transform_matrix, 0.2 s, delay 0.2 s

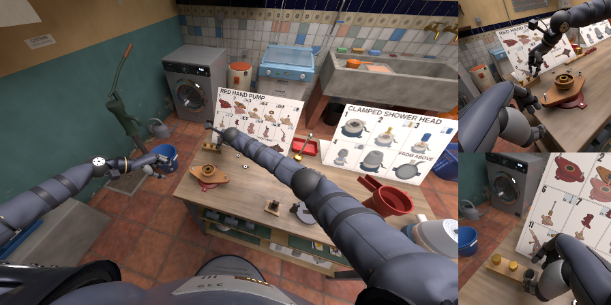R 672 106 62, 6 40 -91, 99 -15 0, 17, tips 15 24 124, 15 69 126, 6 43 75, -10 40 66, -21 39 60. L 457 298 99, -1 -51 -86, -83 49 -28, 26, tips 15 -26 125, 24 -67 125, 6 -67 125, -10 -40 66, -22 -39 59. Base. Head 5 50. Camera 127 6 647, 64 5 -77, 8 -100 0
right matrix: 0.134 0.989 0.058 0.672 0.904 -0.146 0.402 0.106 0.407 -0.002 -0.914 0.062; gripper: 0.017; thumb: 0.015 0.024 0.124; index: 0.015 0.069 0.126; middle: 0.006 0.043 0.075; ring: -0.010 0.040 0.066; little: -0.021 0.039 0.060
left matrix: -0.563 -0.827 -0.010 0.457 -0.707 0.487 -0.513 0.298 0.429 -0.281 -0.859 0.099; gripper: 0.026; thumb: 0.015 -0.026 0.125; index: 0.024 -0.067 0.125; middle: 0.006 -0.067 0.125; ring: -0.010 -0.040 0.066; little: -0.022 -0.039 0.059
base: 0.000 0.000 0.000
head: 0.080 0.871

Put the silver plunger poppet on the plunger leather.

right matrix: 0.135 0.989 0.057 0.673 0.904 -0.146 0.402 0.106 0.406 -0.003 -0.914 0.044; gripper: 0.011; thumb: 0.015 0.028 0.124; index: 0.015 0.064 0.126; little: -0.021 0.040 0.060
left index: 0.024 -0.067 0.126; little: -0.021 -0.040 0.059
head: 0.082 0.871
